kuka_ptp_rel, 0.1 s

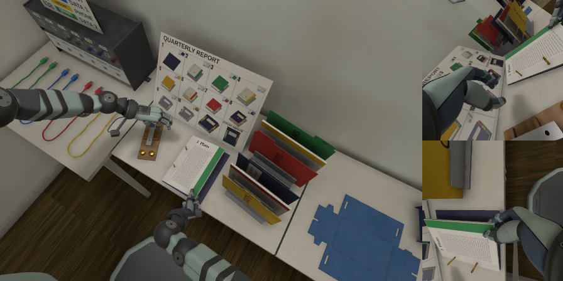R joints 39 21 77 94 -13 69 55, 419 2 34, 86 41 -31, -13 -40 -91, 2, tips 13 34 105, 20 49 106, 5 47 106, -9 36 47. L joints 80 36 34 61 -30 -27 -87, 564 206 97, 14 -27 -95, -46 83 -31, 30, tips 12 -18 104, 20 -61 105, 5 -61 105, -9 -34 55. Torso joints 834. Base. Camera 306 -150 841, 36 22 -91, 48 -88 -2

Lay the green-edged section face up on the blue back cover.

R: GRIP(3.8)
R: SET_middle({middle_x 0.1, middle_y 1.1, middle_z 0.3})
L: GRIP(30.5)
